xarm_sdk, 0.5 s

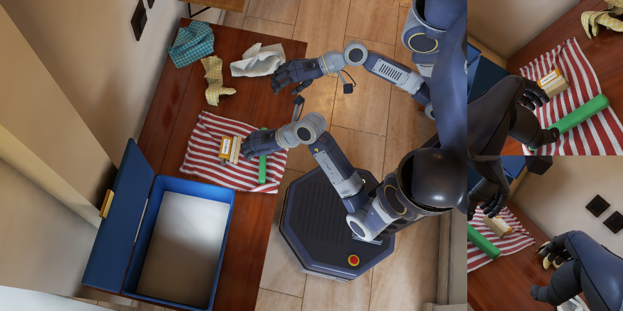R 374 -157 113, 39 15 -91, 84 34 42, 51, tips 15 14 124, 21 80 125, 4 80 125, -13 81 122, -28 82 109. L 411 38 69, 0 0 -100, -99 -13 0, 46, tips 15 -17 125, 21 -77 125, 4 -78 125, -12 -78 122, -28 -80 109. Base. Camera 402 538 1233, 7 -37 -93, -97 -23 2
right.set_servo_cartesian([374.4, -156.9, 113.5, 155.3, 0.1, 112.0])
right.set_gripper_position(456)
right.move_thumb(14.7, 13.7, 124.4)
right.move_index(21.4, 80.0, 125.4)
right.move_middle(4.0, 80.4, 125.2)
right.move_ring(-12.9, 80.9, 121.9)
right.move_little(-27.6, 82.5, 109.2)
left.set_servo_cartesian([410.5, 37.7, 68.8, -179.8, 0.0, -82.7])
left.set_gripper_position(405)
left.move_thumb(15.2, -16.6, 124.7)
left.move_index(21.1, -77.3, 125.3)
left.move_middle(3.9, -77.6, 125.1)
left.move_ring(-12.4, -78.0, 121.8)
left.move_little(-27.5, -79.9, 109.2)
base.move(0.0, 0.0, 0.0)

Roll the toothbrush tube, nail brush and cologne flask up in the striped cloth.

right.set_servo_cartesian([437.5, -177.8, 117.9, 165.8, 0.1, 113.3])
right.set_gripper_position(458)
right.move_thumb(14.8, 13.5, 124.4)
right.move_index(21.3, 80.2, 125.4)
right.move_middle(4.1, 80.4, 125.2)
right.move_ring(-12.8, 81.1, 121.9)
right.move_little(-27.5, 82.7, 109.1)
left.set_servo_cartesian([395.9, 30.0, 48.5, -179.9, 0.1, -81.1])
left.set_gripper_position(409)
left.move_thumb(15.3, -16.3, 124.7)
left.move_index(20.3, -77.2, 125.4)
left.move_middle(3.9, -77.6, 125.0)
left.move_ring(-12.5, -77.8, 121.8)
left.move_little(-27.8, -79.7, 109.4)
base.move(-0.1, 0.0, 0.0)
